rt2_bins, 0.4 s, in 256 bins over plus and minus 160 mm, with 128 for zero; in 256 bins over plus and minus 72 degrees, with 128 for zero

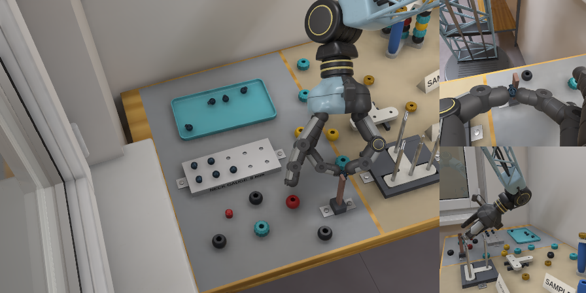R 503 188 871, -79 15 -59, 19 98 0, 7, tips 0 -17 158, 30 94 176, 0 14 161, -30 94 176. Base. Camera -47 462 1715, 62 -6 -78, -19 -98 -8

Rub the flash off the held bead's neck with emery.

0 126 129 127 128 128 128 255 128 128 128 128 128 128 128 128 128 128 128 128 128 128 128
